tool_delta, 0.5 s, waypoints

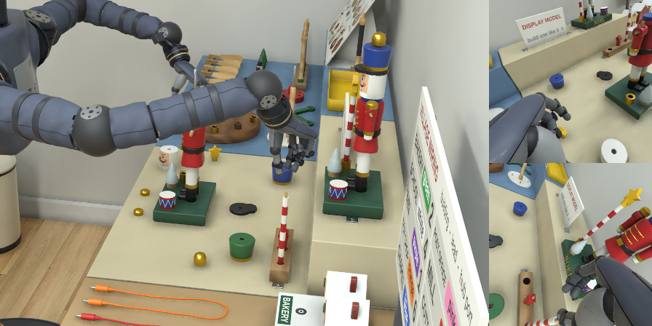R 122 708 1498, 1 100 -1, 67 0 74, 22, tips 15 28 125, 23 65 125, 6 66 125, -10 40 66, -22 39 59. L -113 812 2043, -16 90 -41, -93 1 37, 46, tips 15 -5 124, 15 -88 125, 6 -43 74, -10 -40 66, -22 -39 59. Base. Camera 953, 2 42 90, 100 -5 0

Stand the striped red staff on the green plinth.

R482487520500502487499t500500499i500500500m500499500r500500500l500500500 L500500500500500500501t500501500i500500500m500500500r500500499l500500500
